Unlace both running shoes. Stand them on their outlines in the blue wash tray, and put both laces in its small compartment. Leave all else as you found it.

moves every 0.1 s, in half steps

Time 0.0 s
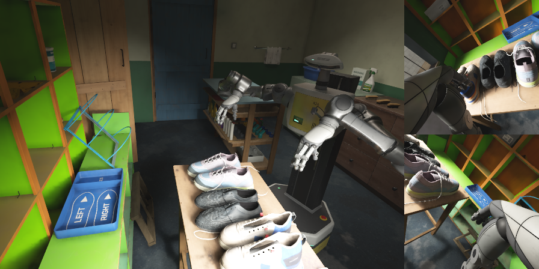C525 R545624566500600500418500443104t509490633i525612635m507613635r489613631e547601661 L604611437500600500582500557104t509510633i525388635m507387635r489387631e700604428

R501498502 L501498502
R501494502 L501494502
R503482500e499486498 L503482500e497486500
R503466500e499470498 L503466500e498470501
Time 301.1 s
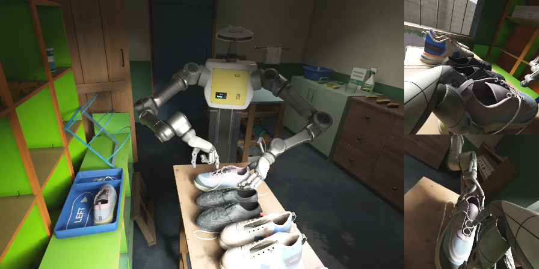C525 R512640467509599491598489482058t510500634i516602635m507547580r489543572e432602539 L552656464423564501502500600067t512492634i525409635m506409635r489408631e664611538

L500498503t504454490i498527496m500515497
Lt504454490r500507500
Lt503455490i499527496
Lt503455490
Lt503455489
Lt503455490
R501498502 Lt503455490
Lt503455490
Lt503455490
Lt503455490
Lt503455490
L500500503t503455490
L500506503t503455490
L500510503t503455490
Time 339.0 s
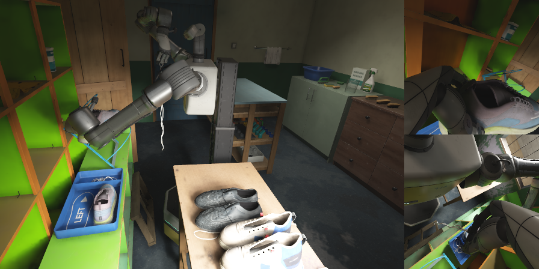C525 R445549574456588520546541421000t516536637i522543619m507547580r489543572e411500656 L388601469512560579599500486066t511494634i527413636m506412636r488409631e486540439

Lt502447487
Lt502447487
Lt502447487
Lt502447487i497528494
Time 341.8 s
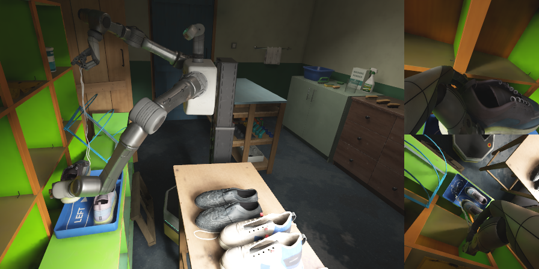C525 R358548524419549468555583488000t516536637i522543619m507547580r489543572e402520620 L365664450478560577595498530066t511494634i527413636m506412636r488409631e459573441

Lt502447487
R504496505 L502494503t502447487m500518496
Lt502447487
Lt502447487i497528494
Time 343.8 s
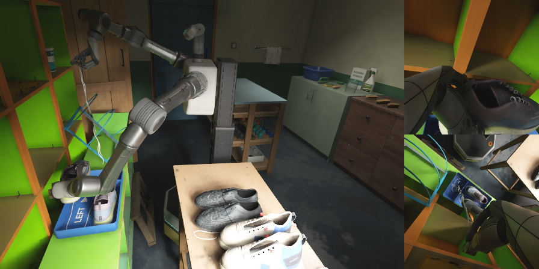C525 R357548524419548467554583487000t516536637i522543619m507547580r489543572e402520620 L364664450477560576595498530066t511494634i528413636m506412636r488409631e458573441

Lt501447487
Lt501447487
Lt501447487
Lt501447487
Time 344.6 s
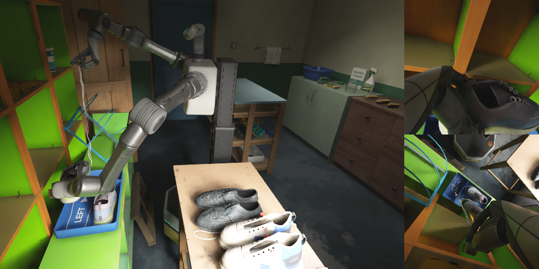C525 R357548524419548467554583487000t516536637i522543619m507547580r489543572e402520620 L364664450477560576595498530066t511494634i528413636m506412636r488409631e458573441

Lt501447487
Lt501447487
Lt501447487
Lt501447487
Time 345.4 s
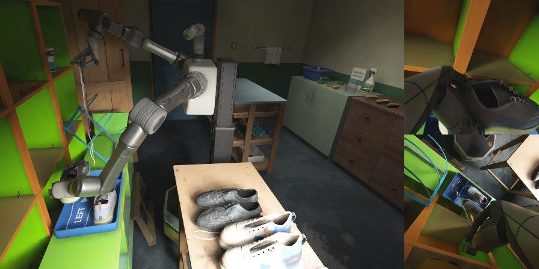C525 R357548524419548467554583487000t516536637i522543619m507547580r489543572e402520620 L364664450477560576595498530066t511494634i528413636m506412636r488409631e458573441

Lt501447487
Lt501447487
Lt501447487m500518496
Lt501447487
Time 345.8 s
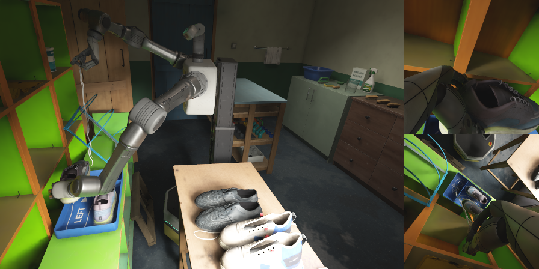C525 R357548524419548467554583487000t516536637i522543619m507547580r489543572e402520620 L364664450477560576595498530066t511494634i528413636m506412636r488409631e458573441

Lt501447487
Lt501447487
Lt501447487
Lt501447487
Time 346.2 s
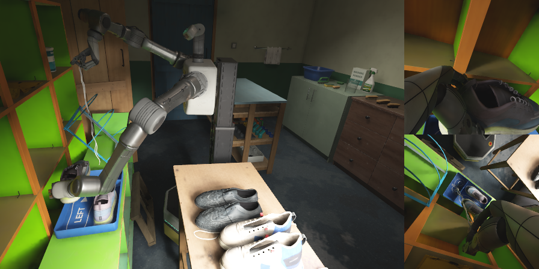C525 R357548524419548467554583487000t516536637i522543619m507547580r489543572e402520620 L364664450477560576595498530066t511494634i528413636m506412636r488409631e458573441

Lt501447487
Lt501447487
Lt501447487
Lt501447487
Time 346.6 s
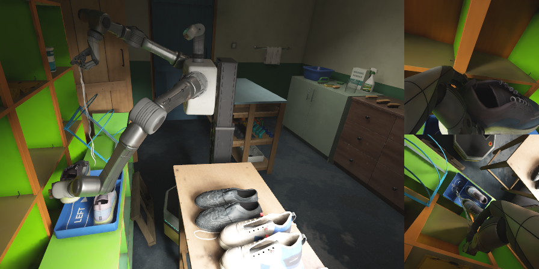C525 R357548524419548467554583487000t516536637i522543619m507547580r489543572e402520620 L364664450477560576595498530066t511494634i528413636m506412636r488409631e458573441

L502506503501500502500t501447487
L503522500t501447487
L503544500500498503500t501447487
L504562499497498502500t501447487
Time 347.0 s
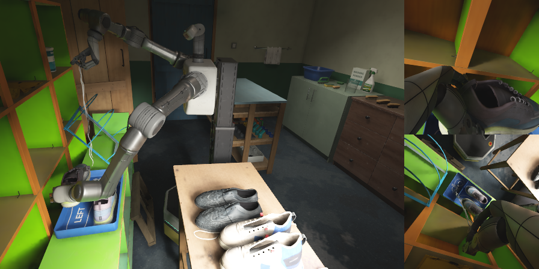C525 R357548524419548467554583487000t516536637i522543619m507547580r489543572e402520620 L364671450476560576595499530066t511494634i528413636m506412636r488409631e457578442

L506574501t501447487
L506578501498500501500t501447487e471576531
L504572502498500501500t501447487
L503564500t501447487
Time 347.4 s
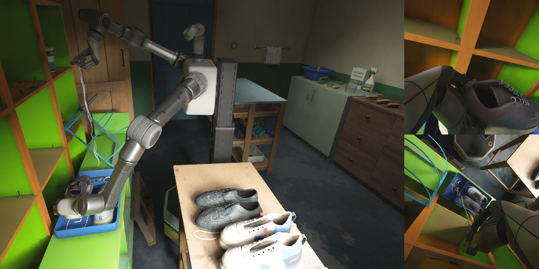C525 R357548524419548467554583487000t516536637i522543619m507547580r489543572e402520620 L365688450476562575595500530066t511494634i528413636m506412636r488409631e453592447

L503558500t501447487r499506500
L502554503t501447487
L504548505t501447487
L502538503t501447487
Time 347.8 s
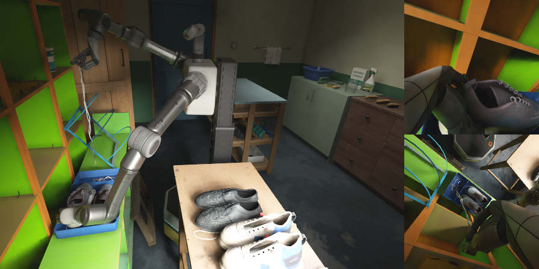C525 R357548524419548467554583487000t516536637i522543619m507547580r489543572e402520620 L365699449476562575595500530066t511494634i528413636m506412636r487409631e450606454

L502522503t501447487
Lt501447487r500506500
Lt501447487
Lt501447487
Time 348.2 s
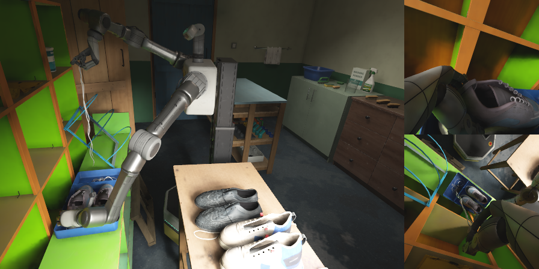C525 R357548524419548467554583487000t516536637i522543619m507547580r489543572e402520620 L365702449476562575595500530066t511494634i528413636m506412636r488409631e450611457

Lt501447487
L502494503t500447487
L502496503t500447487
L502500503t500447487
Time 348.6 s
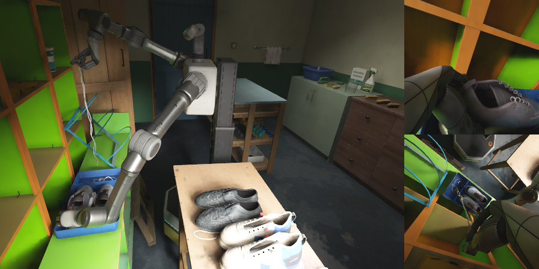C525 R357548524419548467554583487000t516536637i522543619m507547580r489543572e402520620 L365702449476562575595500530066t511494634i528413636m506412636r488409631e450611457

L504504505t500447487
L504506505t500447487
L504506502t500447487
L504506505t500447487
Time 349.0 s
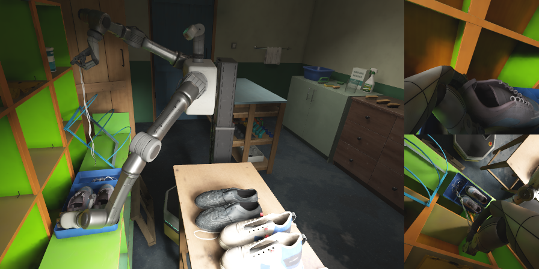C525 R357548524419548467554583487000t516536637i522543619m507547580r489543572e402520620 L365704449476562575595500530065t511494634i528413636m506412636r488409631e449615460

L504494505t500447487
Lt500447487
L504494505t500447487
Lt500447487
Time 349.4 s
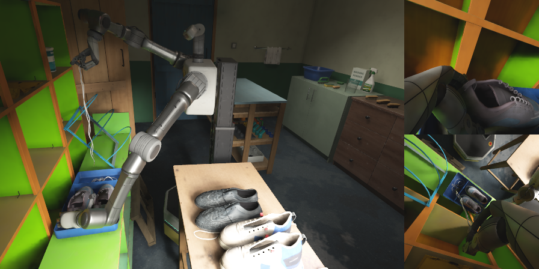C525 R357548524419548467554583487000t516536637i522543619m507547580r489543572e402520620 L365704449476562575595500530066t511494634i528413636m506412636r488409631e449615459

Lt500447487
Lt500447487
Lt500447487
R502504503 L504494505498500501500t499464495i498519497m500512498r500504500
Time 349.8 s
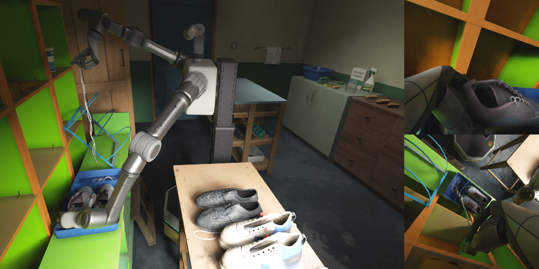C525 R357548524419548467554583487000t516536637i522543619m507547580r489543572e402520620 L365704449476562575595500530066t511494634i528413636m506412636r488409631e449614459

R501520502497504500500 Lt499491500i499504500m500503500r500501500
R500540500496510498500 Lt500501500i500499500m500499500r500499500
R496560498495516496500
R495574496492518496500 Lt500500499i500499500m500499500r500499500
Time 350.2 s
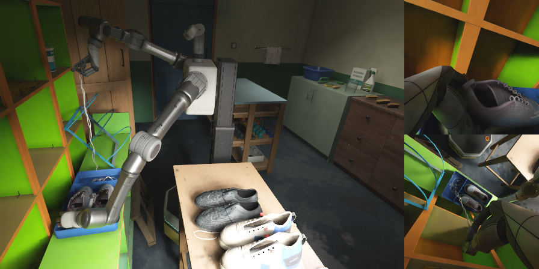C525 R356558524417548473554582480000t516536637i522543619m507547580r489543572e400524620 L365704450476562574595500530070t511497633i527411636m506410636r488408631e450614459

R495580496490518497500 Lt500499500r500498500
R500582497492518496500 Lt500503500i500497500m500497500r500496500
R507584499492520496500 Lt500502500i499493499m500493499r500494500
R514584502492520496500 L504492499t500498500i498494499m500495499r501496500
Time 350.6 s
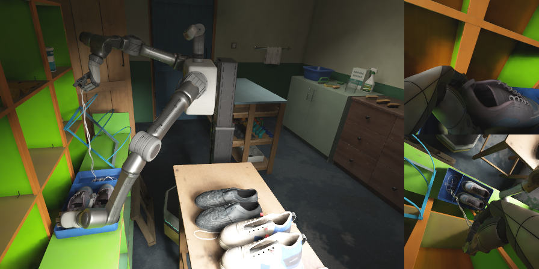C525 R356576523415549482552579468000t516536637i522543619m507547580r489543572e397531620 L365704450476562574595500530077t511499633i527406635m506406635r488403631e450614459

R524578504492518496500 L509482488t501495501i498498500m500498500r501499500
R535576509492518496500 L512468476t501495501m500501500r501502500
R543572510492516496500 L515458468t501495500r500503500
R547572512492516496500 L516452465t501495500r500502500
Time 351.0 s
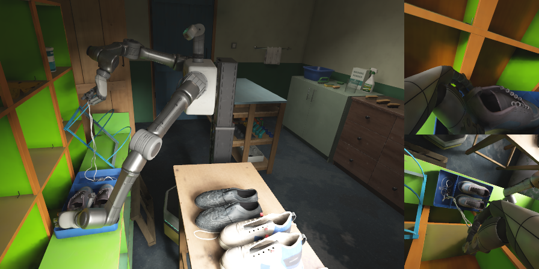C525 R363592524414550490549576457000t516536637i522543619m507547580r489543572e395537621 L367698444476562574595500530072t511493634i525406636m506405635r488405631e451610456

R547570512492516496500 L514448466
R547570512495516496500 L512440470t500499500
R541574511495518496500 L512422470t500501500
R535576509494518495500 L512408473
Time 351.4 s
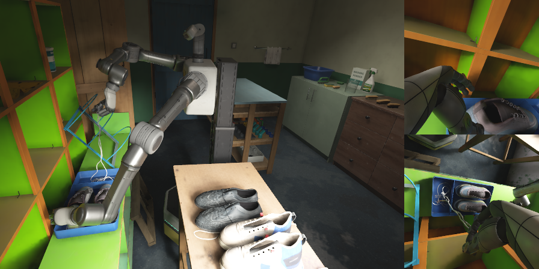C525 R371608526414552499545573448000t516536637i522543619m507547580r489543572e394541620 L369685437476563574595501531070t512492634i525406636m506405635r488405631e454599449

R522578506492518496500 L511402479e513416467
R508580504492518496500 L509412485
R489582499492518496500 L506430488
R475578494492518496500 L504452492
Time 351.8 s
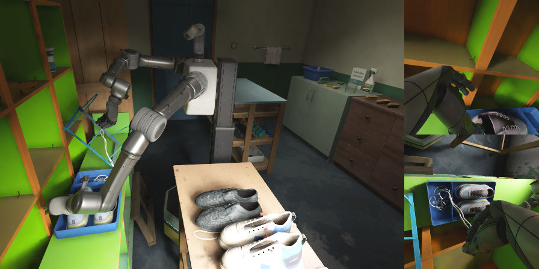C525 R371625527416554507539568438000t516536637i522543619m507547580r489543572e394551617 L370669433476563574595500531071t512492634i525406636m506405635r488405631e458582443

R464574490492516496500 L503476498
R459570489493514498500
R453568491493514498500
R454568490493514498500t501506499
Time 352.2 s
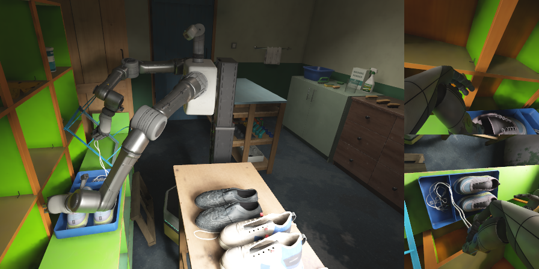C525 R362641524419557515533564431000t516536637i522543619m507547580r489543572e394563613 L370667433476562574595500530071t512492634i525406636m506405635r488405631e459580442

R455570492493514498500
R461572492492514499500
R469574493492516499500
R482576496492516499500
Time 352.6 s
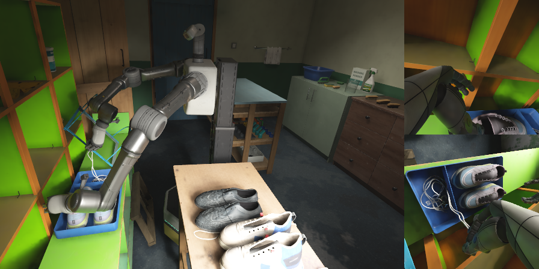C525 R354657522423559521525560424000t516536637i522543619m507547580r489543572e397576608 L370667433476562574595500530071t512492634i525406636m506405635r488405631e459580442

R497580500492514499500e522572480
R510582503493514498500e525576490
R522580506493514498500e526578495
R529576508493512498500e525568493
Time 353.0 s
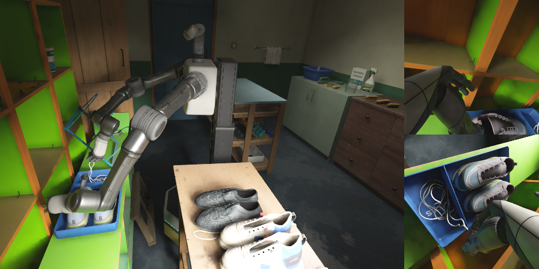C525 R357674523426562527518556419000t516536637i522543619m507547580r489543572e402591605 L370667433476562574595500530071t512492634i525406636m506405635r488405631e459580442

R536576510494512499500e527566499
R539574510494512499500e529568498
R537572509494512499500
R532566508494510499500
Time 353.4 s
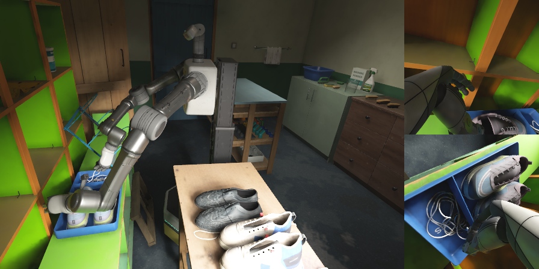C525 R364690525430564531511553416000t516536637i522543619m507547580r489543572e407603605 L370667433476562574595500530071t512492634i525406636m506405635r488405631e459580442

R528552506496508498500
R518536506496506498500
R511516504e513522497
R505504504
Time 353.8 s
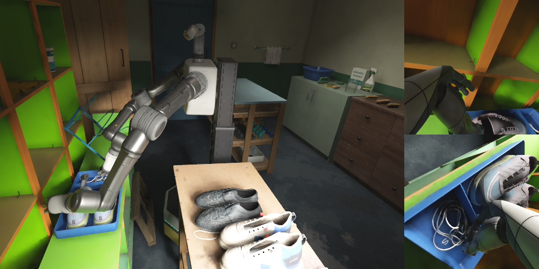C525 R367697525431565532509551414000t516536637i522543619m507547580r489543572e410609605 L370667433476562574595500530071t512492634i525406636m506405635r488405631e459580442

R502498503500500500500
hold
Rt497485499i498535516
R501498504t495471497i489571512
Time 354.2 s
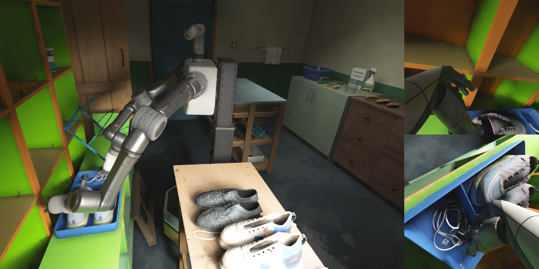C525 R367697525431565532509551415006t515530636i522559630m507547580r489543572e410610605 L370667433476562574595500530071t512492634i525406636m506405635r488405631e459580442

R501500507t495467498i486580503
R501500507t496473498i485559486
R502500506t498486498i496523492
R504502505t499494499i499508497
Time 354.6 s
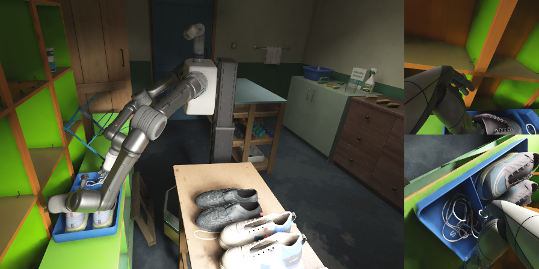C525 R367697527431565532509551414072t510499634i510627626m507547580r489543572e410610606 L370667433476562574595500530071t512492634i525406636m506405635r488405631e459580442

R504500505i501494503 L503498500
R505496509t500499500i505483508
R507492509i505481507
R509486505i504485505
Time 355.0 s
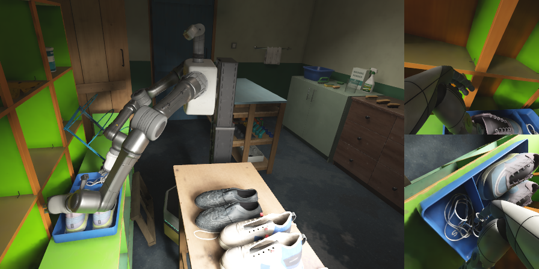C525 R368697528431565532509551414064t510498634i515609634m507547580r489543572e409610608 L370667433476562574595500530071t512492634i525406636m506405635r488405631e459580442

R512484499
R510482497
R512482496
R510482497 L502496503
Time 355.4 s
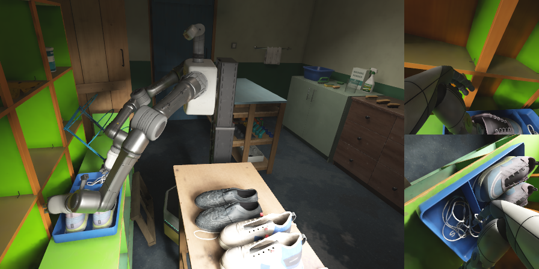C525 R370694527431565532509551415062t510497634i516605635m507547580r489543572e408608608 L370667433476562574595500530071t512492634i525406636m506405635r488405631e459580442

R512480496
R512478496
R515474493
R520464487
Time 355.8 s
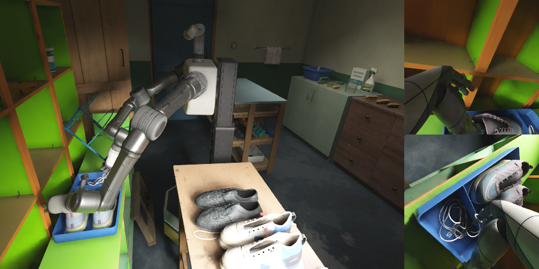C525 R372689525431565532509551414062t510497634i516605635m507547580r489543572e407607608 L370667433476562574595500530071t512492634i525406636m506405635r488405631e459580442

R524454482
R526450478
R523446477
R516438475
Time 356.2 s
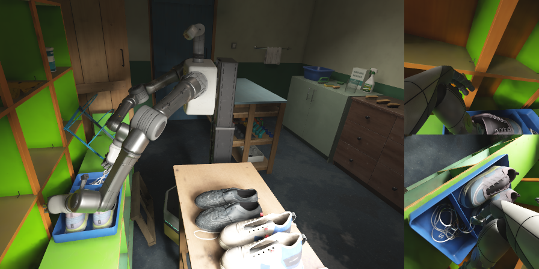C525 R377679520431566532509551414062t510497634i516605635m507547580r489543572e406602605 L370667433476562574595500530071t512492634i525406636m506405635r488405631e459580442

R513428472
R508420471
R505420474
R502436480
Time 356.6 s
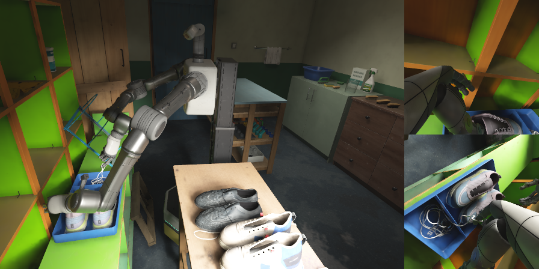C525 R378663514432566532509551414062t510497634i516605635m507547580r489543572e405594601 L370667433476562574595500530071t512492634i525406636m506405635r488405631e459580442

R503456488
R501476494
hold
hold
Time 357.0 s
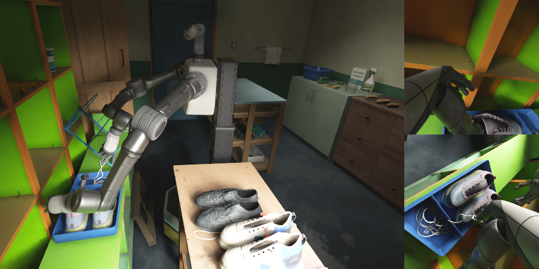C525 R378659512432565532509551415062t510497634i516605635m507547580r489543572e405591600 L370667433476562574595500530071t512492634i525406636m506405635r488405631e459580442

hold
R492500519
R481502535
R471504551e478498537
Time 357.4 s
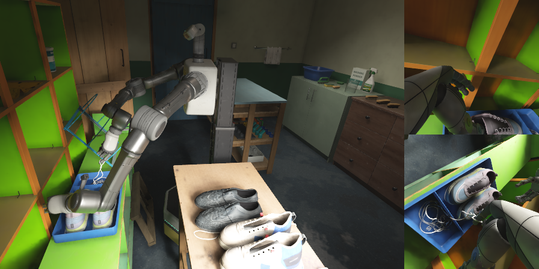C525 R375660517431565532509551415062t510497634i516605635m507547580r489543572e403591603 L370667433476562574595500530071t512492634i525406636m506405635r488405631e459580442

R467504556
R467504559
R467508559
R466514554502502499500
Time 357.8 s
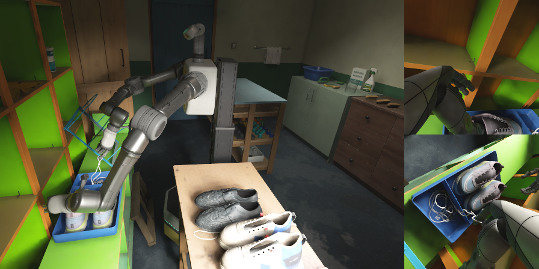C525 R368662528431565532509551414062t510497634i516605635m507547580r489543572e398591614 L370667433476562574595500530071t512492634i525406636m506405635r488405631e459580442

R467520546505502496500
R468528530513504490500
R469532516519506482500
R477538503524508476500
